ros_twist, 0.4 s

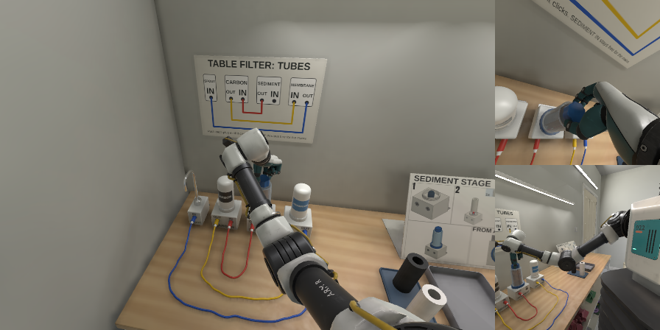R 573 -489 226, -1 0 -100, 41 -91 0, 35, tips 23 22 124, 24 72 125, 5 71 124, -10 40 63, -21 40 57. Base. Head -36 33. Camera 68 -57 725, 68 -49 -55, -58 -81 0

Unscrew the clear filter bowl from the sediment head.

twist: {linear: {x: -0.001, y: -0.001, z: -0.001}, angular: {x: 0.01, y: 0.00, z: 1.93}}
gripper: {position: 0.020}
thumb: {thumb_x: -0.001, thumb_y: 0.002, thumb_z: -0.003}
index: {index_x: -0.001, index_y: -0.004, index_z: 0.001}
middle: {middle_x: -0.001, middle_y: -0.003, middle_z: -0.003}
ring: {ring_x: 0.000, ring_y: 0.000, ring_z: -0.010}
little: {little_x: 0.000, little_y: 0.001, little_z: -0.007}
cmd_vel: {linear: {x: 0.000, y: 0.000}, angular: {z: 0.000}}
head: {pan: 0.00, tilt: 0.00}
